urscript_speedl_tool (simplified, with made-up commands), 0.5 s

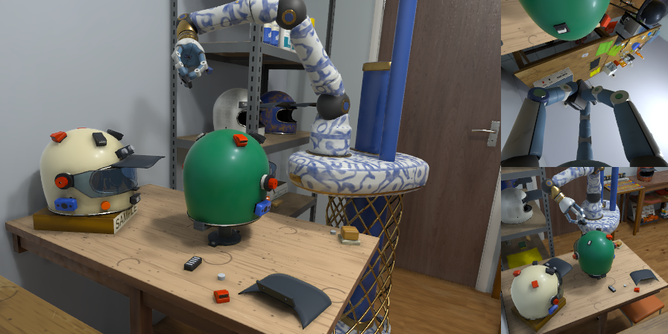R -169 -32 986, 16 64 -75, 37 -74 -56, 16, tips 0 -21 147, 3 2 139, -19 12 147. Base. Camera 429, 1 21 98, 100 -5 0

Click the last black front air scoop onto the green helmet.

speedl(in_tool([0.084, -0.043, -0.090, -0.43, -0.07, 0.98]), a=5)
rq_move(244)
set_thumb([0.000, -0.014, 0.008])
set_index([0.017, 0.006, 0.009])
set_middle([-0.018, 0.020, 0.014])
set_base([0.000, 0.000, 0.000])
